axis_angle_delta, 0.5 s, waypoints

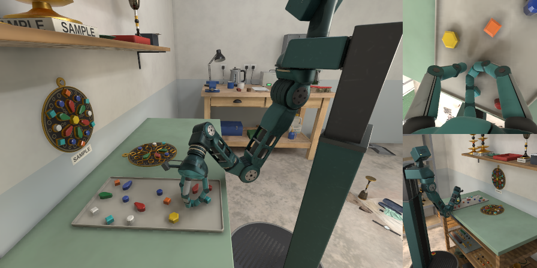R 199 402 25, -13 29 -95, 39 -87 -31, 18, tips 0 -16 151, 15 9 152, -16 9 152. Base. Camera -153 714 478, 63 -66 -40, -72 -69 0

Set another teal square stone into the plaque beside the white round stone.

position: 0.9 -0.2 1.6; rotation: -0.02 0.00 -1.00 1.2; gripper: 1.7; thumb: 0.0 -0.1 0.2; index: -0.1 -0.1 0.0; middle: 0.2 -0.2 0.0
base: 0.0 0.0 0.0
